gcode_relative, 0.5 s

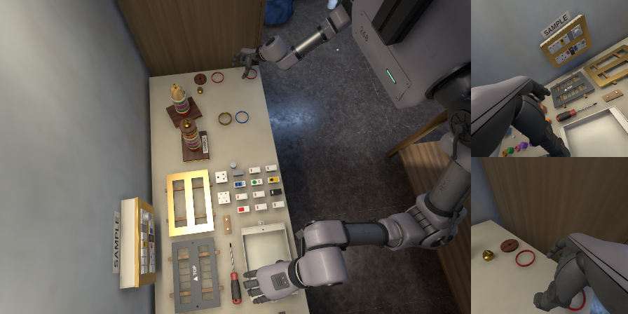R 249 -459 69, 47 13 -87, 14 -99 -7, 47, tips 15 4 123, 24 88 125, 5 44 74, -11 40 66, -27 38 59. L 433 359 258, 0 0 -100, -100 0 0, 96, tips 15 12 123, 26 -105 124, 5 -106 125, -16 -106 122, -40 -102 103. Base. Camera 505 304 1062, -11 -34 -93, -95 30 0

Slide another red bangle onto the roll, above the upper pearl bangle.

T1 G91 G1 X-59.2 Y-12.7 Z-35.2 A-1.2 B0.6 C-9.7 S46.7
